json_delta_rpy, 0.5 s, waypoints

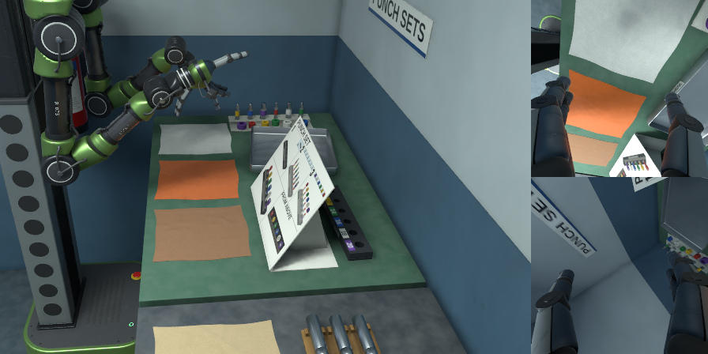R 527 -101 1229, 86 48 -18, -36 30 -88, 126, tips 0 -75 146, 12 74 147, -12 74 147. L 420 170 992, 0 0 -100, 97 26 0, 126, tips 0 75 145, 12 -74 147, -12 -74 147. Base. Camera 410 -1600 1798, 13 84 -52, 99 -12 4

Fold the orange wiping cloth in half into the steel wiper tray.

{"right": {"position": {"x": -18.6, "y": 12.4, "z": -140.0}, "rotation": {"roll": -20.3, "pitch": 32.6, "yaw": -5.0}, "thumb": {"thumb_x": 0.0, "thumb_y": 0.1, "thumb_z": 0.1}, "index": {"index_x": 0.0, "index_y": -0.1, "index_z": 0.1}, "middle": {"middle_x": 0.0, "middle_y": -0.1, "middle_z": 0.1}}, "left": {"position": {"x": -0.3, "y": 0.7, "z": 0.7}}, "base": {"forward": 0.3, "left": 0.3, "turn_left": 0.0}}
